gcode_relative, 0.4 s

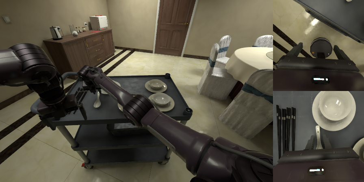R 767 -28 926, 39 -11 -92, -27 -96 0, 28. L 501 107 1004, 0 0 -100, 0 -100 0, 110. Camera 136 -35 1383, 71 -33 -62, -42 -91 0

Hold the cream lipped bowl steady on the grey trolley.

T1 G91 G1 X11.4 Y-1.7 Z-26.3 A-0.3 B-1.3 C0.2 S30.4
